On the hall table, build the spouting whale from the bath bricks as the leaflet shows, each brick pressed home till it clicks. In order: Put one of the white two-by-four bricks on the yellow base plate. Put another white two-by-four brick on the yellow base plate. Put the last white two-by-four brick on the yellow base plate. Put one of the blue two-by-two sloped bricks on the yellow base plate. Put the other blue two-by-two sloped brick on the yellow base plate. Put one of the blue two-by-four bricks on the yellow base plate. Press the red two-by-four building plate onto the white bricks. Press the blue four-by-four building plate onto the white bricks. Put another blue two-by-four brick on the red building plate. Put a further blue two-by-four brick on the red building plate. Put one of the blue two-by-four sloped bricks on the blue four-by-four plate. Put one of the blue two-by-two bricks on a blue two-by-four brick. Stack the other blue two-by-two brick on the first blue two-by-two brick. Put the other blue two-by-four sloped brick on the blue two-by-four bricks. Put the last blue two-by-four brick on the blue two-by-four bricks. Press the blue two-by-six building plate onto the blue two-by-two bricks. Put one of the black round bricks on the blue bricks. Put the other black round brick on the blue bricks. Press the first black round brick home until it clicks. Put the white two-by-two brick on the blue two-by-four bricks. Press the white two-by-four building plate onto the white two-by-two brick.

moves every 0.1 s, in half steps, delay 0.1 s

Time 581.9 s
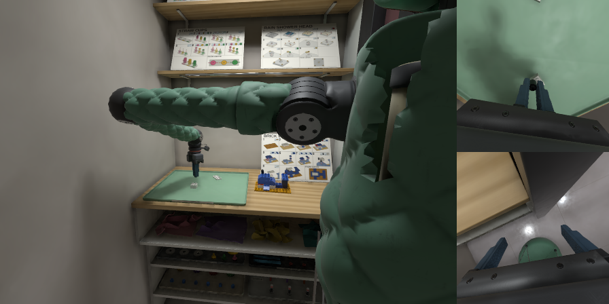C513 R647616445511594532595500467110e766564410 L459603548500600500554500416014e420504434

L631472484500498500500
L628474486
L630472486e523556546
L628474486e528560549
L636470485500498500500e534566557
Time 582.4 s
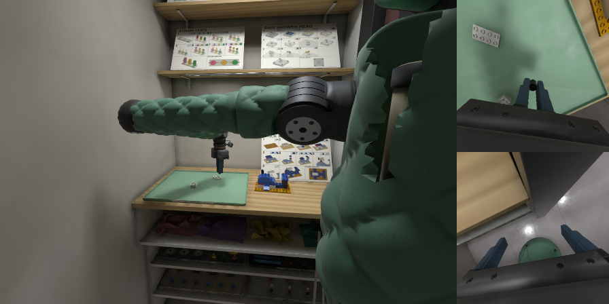C513 R647616445511594532595500468110e765564411 L492596545500600500555500417014e423514441

L637474483
L630474486
L624478485500498498500
L612482486
L597488489
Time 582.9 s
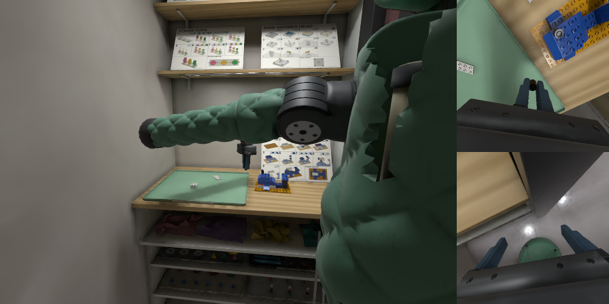C513 R647616445511594532595500468110e765564411 L528590542500600500557500418014e433530456

L580494489
L564496490
L543496493
L530502494
L517510496
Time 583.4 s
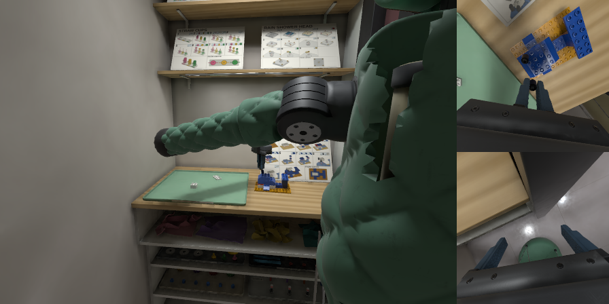C513 R647616445511594532595500468110e765564411 L545590541500600500557500418014e443540466

L509512496
hold
hold
hold
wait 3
L501512496
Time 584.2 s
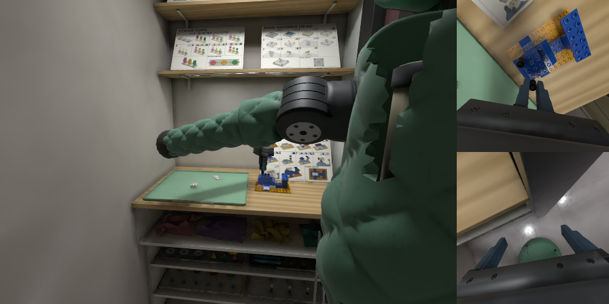C513 R647616445511594532595500467110e765564411 L547592541500600500557500418014e444542467

L503526497
L501526496
L500516498
L503510497
L505506495
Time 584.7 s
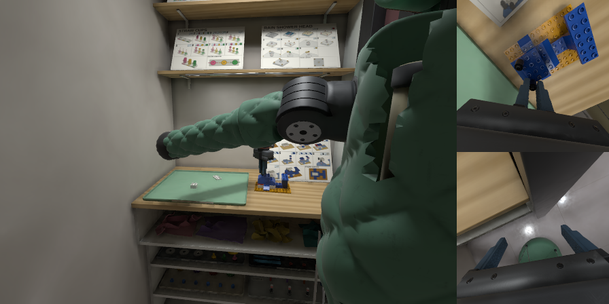C513 R647616445511594532595500468110e765564411 L547597541500600500557500418014e444544466

L501502494
L497498495
L498496500
L502496500
L503496497
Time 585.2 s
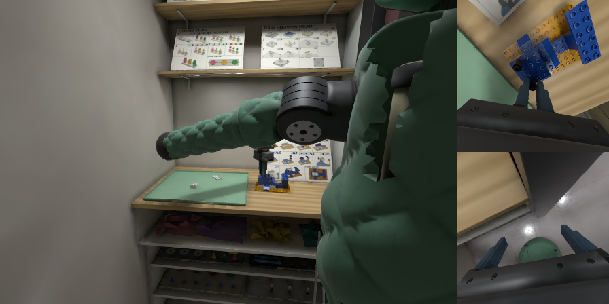C513 R647616445511594532595500467110e765564411 L547599540500600500557500418014e444544466

L502498492
L501502494
L500508498
L500510498
hold
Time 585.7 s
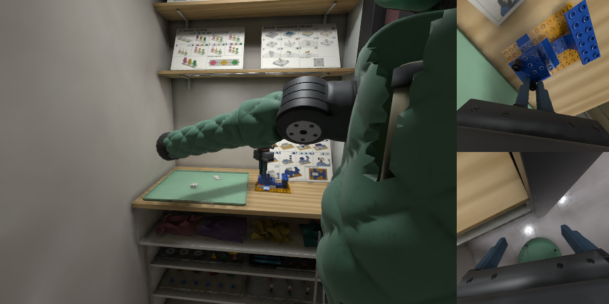C513 R647616445511594532595500467110e765564411 L547599540500600500557500418014e444544466

L500508500
L500504500
hold
hold
hold
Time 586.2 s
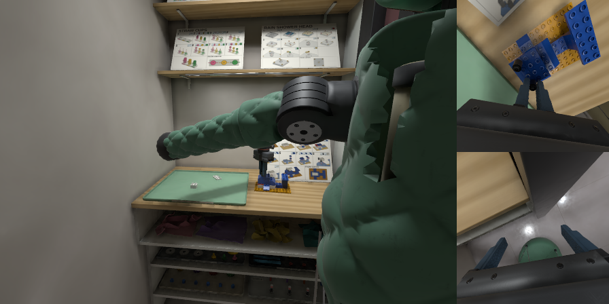C513 R647616445511594532595500468110e765564411 L547599540500600500557500418014e445544466

L500498498
L500494498
L502494498
L502494498
hold
hold
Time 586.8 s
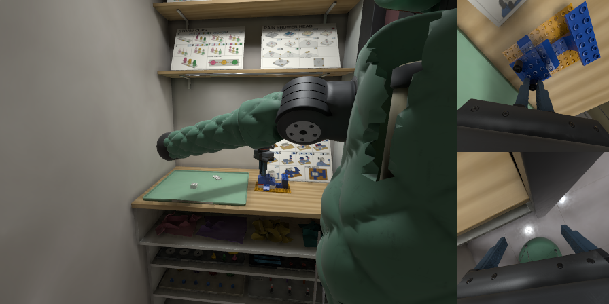C513 R647616445511594532595500467110e765564411 L547599541500600500557500418014e445544466

hold
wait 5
L500500498
hold
L500500498
L502500498
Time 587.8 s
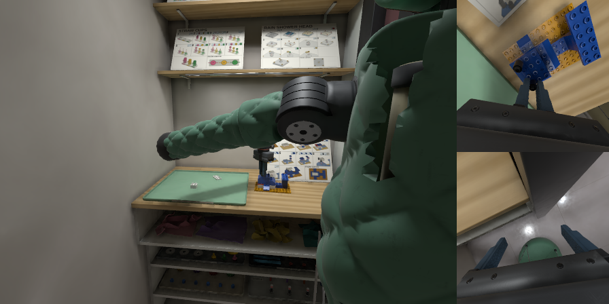C513 R647616445511594532595500468110e765564411 L547599541500600500557500418014e445544466

L500500498
L498498498
hold
L499498494
L501498496
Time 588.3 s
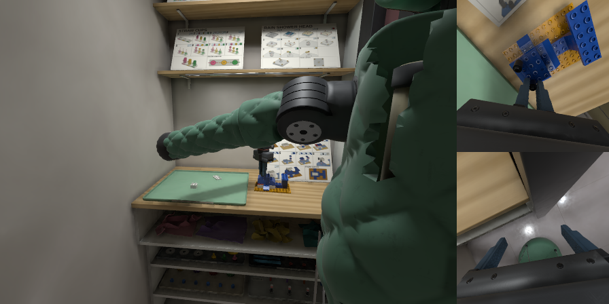C513 R647616445511594532595500467110e765564411 L547599541500600500557500418014e444544466

L502498498
hold
hold
L501504496
L501508496
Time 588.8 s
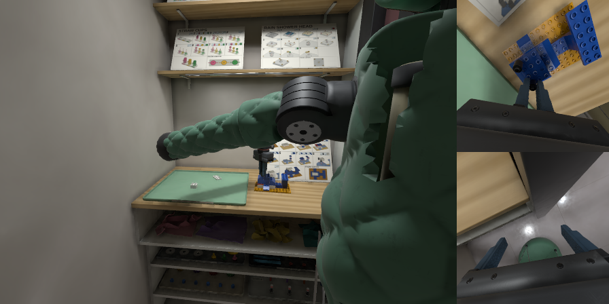C513 R647616445511594532595500468110e765564411 L547599541500600500557500418014e445544466

L501506496
hold
L502502498
L502500498
L502498498
hold
L500498498
hold
L500498498500500500520
hold
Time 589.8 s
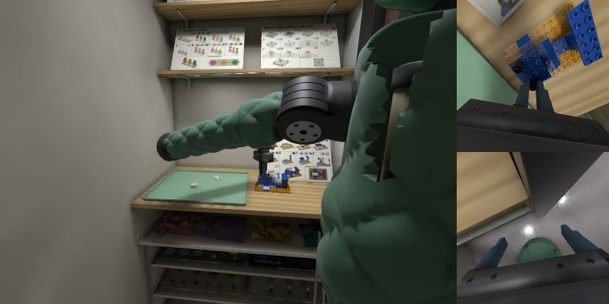C513 R647616445511594532595500467110e765564411 L547600541500600500557500418014e445545466

hold
hold
L501492496
L501468496e506494510
L500446498500498500500e507486514
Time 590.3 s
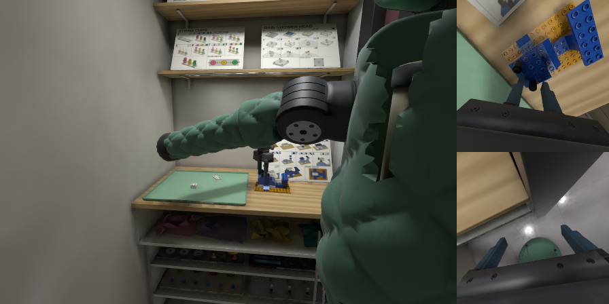C513 R647616445511594532595500468110e765564411 L547600541500600500557500418034e445545466

L502452500500488500500
L503472505500478500500
L503488507500466500500
L502494509500456500500
L504496511500446500500
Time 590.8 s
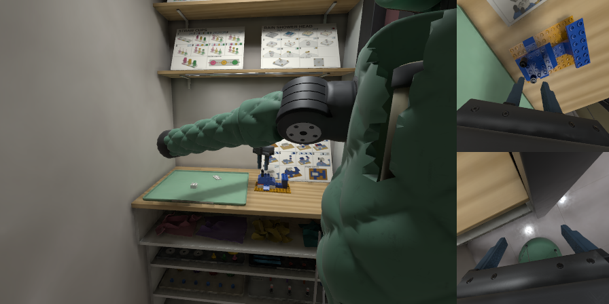C513 R647616445511594532595500467110e765564411 L547591542500600500569500428034e445542468

L503496513500438502500
L503496513500436502500
L504496511502438500500
L504496511502436500500
L503496513500434500500
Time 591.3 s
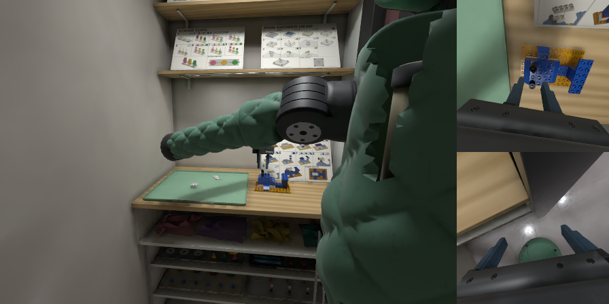C513 R647616445511594532595500468110e765564411 L548591546500600500597500475034e447545469

L503496513500436500500
L505496513500438500500e519514515
L506496512502444500500
L504496511502452500500
L502496509500460500500
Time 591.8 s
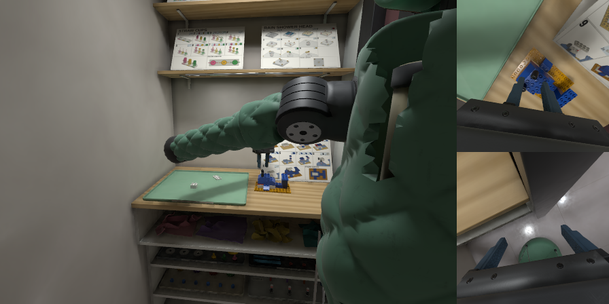C513 R647616445511594532595500468110e765564411 L548591550500600500594500533034e450548471

L501496506500470500500
L502496502500478500500
L502496500500488500500
L502496500502494500500
hold
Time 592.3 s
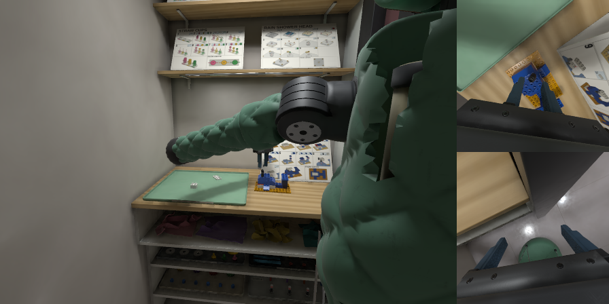C513 R647616445511594532595500468110e765564411 L549591552500600499582500557034e452550472

L503496497500500500500
hold
L500496498
hold
hold
hold
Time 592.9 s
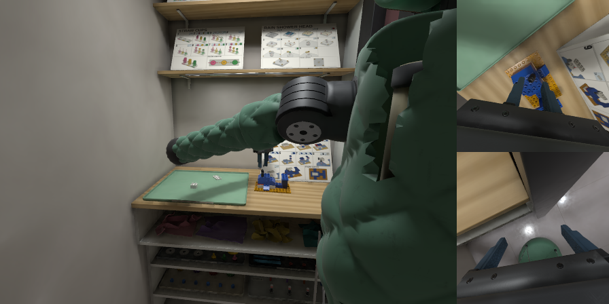C513 R647616445511594532595500467110e765564411 L549591552500600500582500557034e452550472

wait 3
L501504496500480500500
L501512496500460500500
L503516497500464500500
L503520497500474500500
L501520496
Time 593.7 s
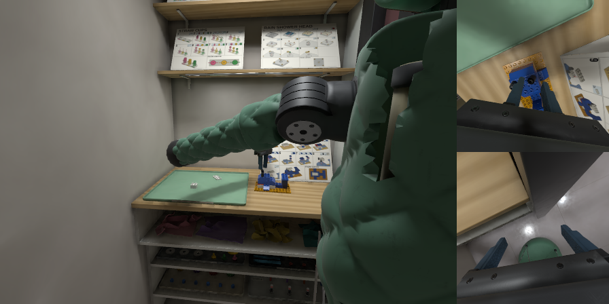C513 R647616445511594532595500467110e765564411 L549594552500600499567500574034e452552472

L500518498502496500500
L500512498
L500506498
hold
hold
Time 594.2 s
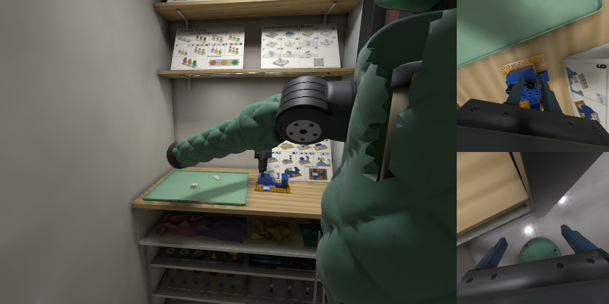C513 R647616445511594532595500468110e765564411 L549599552500600500564500577034e452554471

hold
L501496496500500500466
hold
hold
hold
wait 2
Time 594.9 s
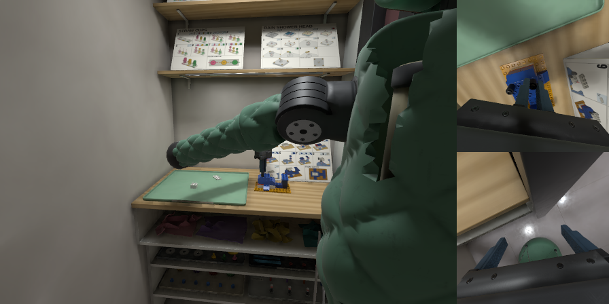C513 R647616445511594532595500467110e765564411 L549599552500600500564500577014e452554471

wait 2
L502498498
hold
L500498498
L498498498
hold
L499498496
L501498496
hold
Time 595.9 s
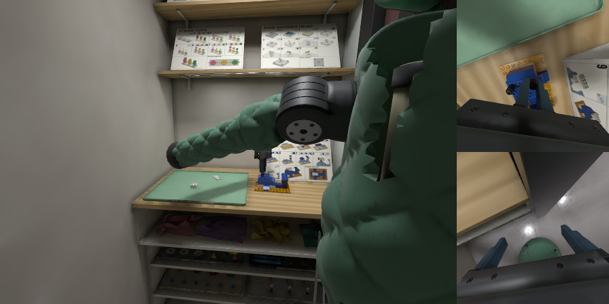C513 R647616445511594532595500467110e765564411 L549599552500600500564500577014e452554471

hold
L503500497
L503504497
L501508496
L501506496
hold
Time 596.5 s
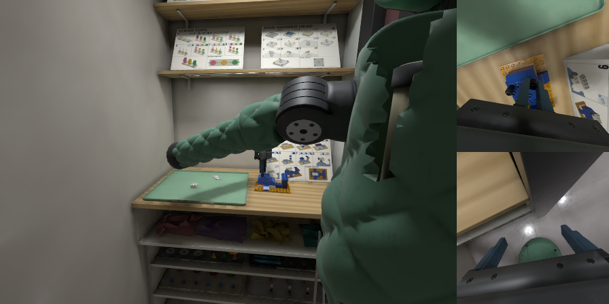C513 R647616445511594532595500468110e765564411 L549600552500600500564500577014e452554471

L501502496
L500500498
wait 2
L501506496
L501510494
L501514494
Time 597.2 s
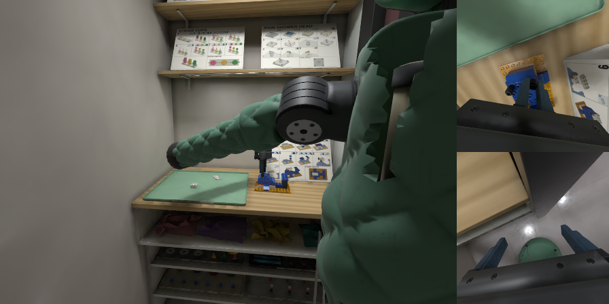C513 R647616445511594532595500468110e765564411 L549600552500600500564500577014e452554471

hold
L501508496
L500500498
hold
hold
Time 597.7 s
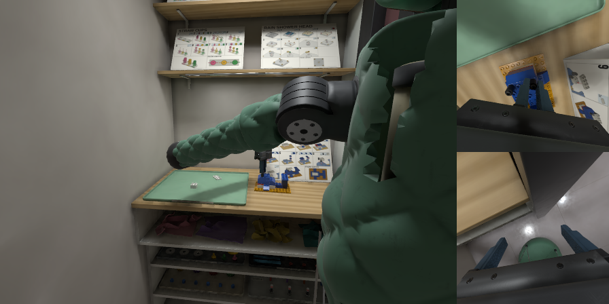C513 R647616445511594532595500467110e765564411 L549600552500600500564500577014e453554471

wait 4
L500496498
hold
hold
hold
L501496496500500500534
hold
hold
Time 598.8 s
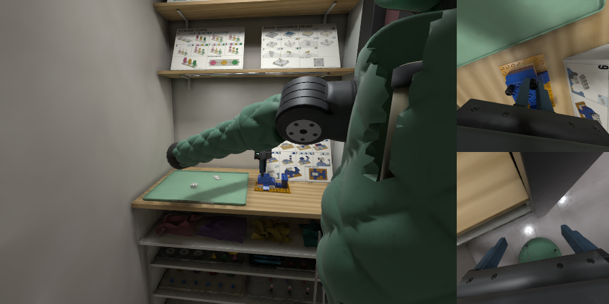C513 R647616445511594532595500467110e765564411 L549600552500600500564500577014e452554471

hold
hold
hold
L500488498
L497466497
L487452495500502500500
